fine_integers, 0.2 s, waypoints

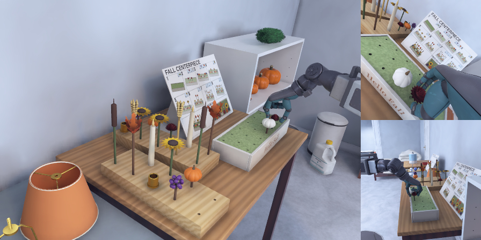R 452 -439 111, 0 -1 -100, 97 -26 0, 36, tips 15 19 122, 24 70 123, 6 69 123, -8 29 73, -18 32 65. Base. Camera 647 707 579, 14 -89 -42, -98 -20 9
45193,-43925,11148,24908,19058,-82,3584,1499,1863,12171,2415,7014,12259,626,6880,12271,-804,2939,7305,-1767,3161,6520,0,0,0

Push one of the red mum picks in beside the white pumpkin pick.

45189,-43927,11151,24910,19059,-80,3790,1498,1773,12220,2406,7055,12304,626,7080,12271,-810,3082,7277,-1700,3178,6543,-2,-2,0
